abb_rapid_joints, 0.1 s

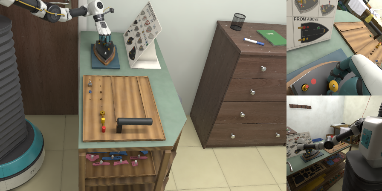R joints 51 11 33 -28 -96 108, 537 -452 70, 0 0 -100, -46 -89 0, 15, tips 13 30 124, 24 59 125, 5 62 125, -10 43 56, -22 42 51. Torso joints 405. Base. Camera -881 -1300 979, 74 28 -61, 45 -88 13
MoveAbsJ [50.8,11.3,33.2,-27.8,-95.8,108.0], vmax, fine, tool0;
g_MoveTo 15.2;
Set_thumb [12.7,30.3,123.6];
Set_index [24.1,59.2,124.8];
Set_middle [5.1,61.8,125.4];
Set_ring [-9.9,42.8,55.9];
Set_little [-21.8,41.7,50.6];
Set_torso [405.4];
Set_base [0.0,0.0,0.0];

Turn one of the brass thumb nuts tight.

MoveAbsJ [51.0,11.3,32.9,-27.7,-95.9,108.4], vmax, fine, tool0;
g_MoveTo 17.2;
Set_thumb [13.1,28.2,123.7];
Set_index [24.1,61.2,124.8];
Set_middle [5.1,63.8,125.4];
Set_ring [-10.3,42.4,55.9];
Set_little [-21.4,41.5,50.9];
Set_base [-0.1,0.0,0.0];
